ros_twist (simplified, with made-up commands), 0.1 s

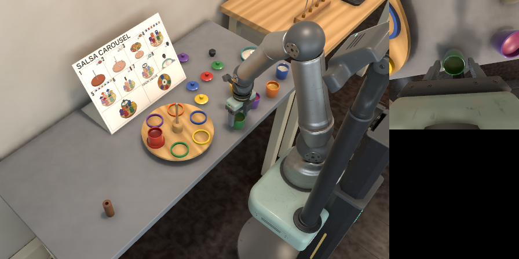R 357 -34 47, 0 0 -100, -11 -99 0, 68. Base. Camera -180 816 1203, 42 -47 -78, -74 -67 0

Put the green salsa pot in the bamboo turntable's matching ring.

twist: {linear: {x: 0.001, y: 0.004, z: -0.017}, angular: {x: 0.00, y: 0.00, z: 0.00}}
gripper: {position: 0.068}
cmd_vel: {linear: {x: 0.000, y: 0.000}, angular: {z: 0.00}}
